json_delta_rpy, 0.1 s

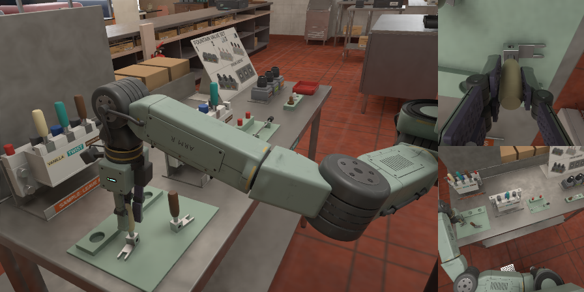R 677 449 71, 14 5 -99, -32 95 0, 20. Base. Camera 236 731 481, 53 -71 -47, -81 -58 -3

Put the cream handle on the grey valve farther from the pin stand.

{"arm": {"position": {"x": -0.1, "y": 0.0, "z": 4.0}, "grip": 0.07}}
